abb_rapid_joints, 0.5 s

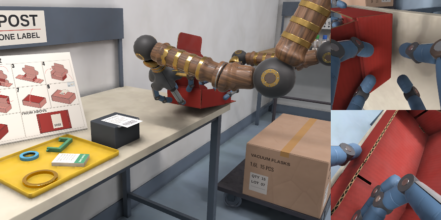R joints 52 20 -56 76 77 -85 -1, 638 -113 900, 4 87 -50, 100 -3 2, 149, tips 0 -63 178, -25 0 112, 2 106 177, 17 0 147. L joints 37 18 -32 88 57 -101 -37, 648 161 957, 2 -72 -69, -72 47 -51, 62, tips 0 42 179, 41 1 179, -1 -40 179, -42 0 179. Torso joints 532. Base. Camera -37 1197 1264, 56 -78 -29, -81 -59 0
T_ROB_R: MoveAbsJ [52.4,19.8,-56.1,76.5,76.6,-85.3,-1.4], vmax, fine, tool0;
T_ROB_R: g_MoveTo 149.4;
T_ROB_R: Set_thumb [0.0,-62.7,178.4];
T_ROB_R: Set_index [-25.3,0.0,112.0];
T_ROB_R: Set_middle [2.4,106.4,177.3];
T_ROB_R: Set_ring [16.6,0.0,146.6];
T_ROB_L: MoveAbsJ [37.2,18.0,-31.8,88.4,57.3,-101.2,-36.9], vmax, fine, tool0;
T_ROB_L: g_MoveTo 62.4;
T_ROB_L: Set_thumb [0.0,41.8,179.0];
T_ROB_L: Set_index [40.6,1.2,179.0];
T_ROB_L: Set_middle [-1.5,-40.1,178.8];
T_ROB_L: Set_ring [-41.7,0.2,178.7];
Set_torso [532.3];
Set_base [0.0,0.0,0.0];

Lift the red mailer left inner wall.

T_ROB_R: MoveAbsJ [52.0,19.6,-56.6,76.5,76.0,-84.9,-1.9], vmax, fine, tool0;
T_ROB_R: g_MoveTo 134.2;
T_ROB_R: Set_thumb [0.0,-50.4,176.2];
T_ROB_R: Set_index [-25.8,0.0,113.3];
T_ROB_R: Set_middle [0.5,87.0,181.8];
T_ROB_R: Set_ring [20.3,0.0,142.0];
T_ROB_L: MoveAbsJ [38.9,18.7,-30.7,85.8,58.0,-102.5,-40.5], vmax, fine, tool0;
T_ROB_L: g_MoveTo 67.9;
T_ROB_L: Set_thumb [0.0,41.9,179.0];
T_ROB_L: Set_index [45.4,-2.6,179.9];
T_ROB_L: Set_middle [3.2,-45.6,180.1];
T_ROB_L: Set_ring [-41.3,0.2,178.6];
